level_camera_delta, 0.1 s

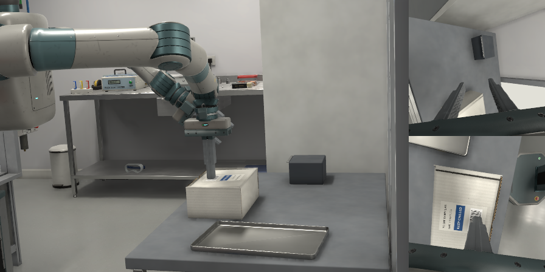R -5 417 1785, 1 100 0, -96 1 28, 0. L 43 333 2005, 73 65 -21, 62 -76 -18, 60. Base. Camera 1366, -1 17 99, 100 6 0

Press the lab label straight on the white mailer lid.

R499505501500500501501 L501501500 B500500500
